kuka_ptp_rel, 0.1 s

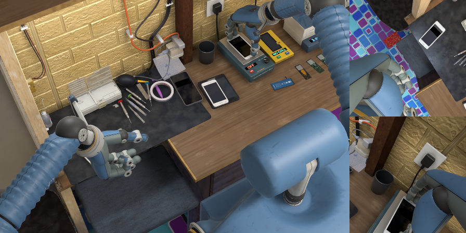R joints 111 17 -9 68 -112 20 91, 860 -492 86, 1 -1 -100, 99 16 1, 106, tips 26 9 199, 37 140 200, 7 142 200, -22 138 194. L joints 95 68 88 126 107 70 -35, 500 179 290, -1 -88 -47, 0 -47 88, 58, tips 26 -33 198, 42 -117 200, 11 -116 200, -18 -64 107. Torso joints 282. Camera -304 470 1626, 51 -28 -81, -50 -87 -2

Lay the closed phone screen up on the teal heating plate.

R: GRIP(109.2)
R: SET_thumb({thumb_x -0.5, thumb_y -6.0, thumb_z -0.5})
R: SET_index({index_x 0.0, index_y 4.5, index_z -0.4})
R: SET_middle({middle_x 0.0, middle_y 4.0, middle_z 0.0})
R: SET_ring({ring_x 0.0, ring_y 4.6, ring_z 0.0})
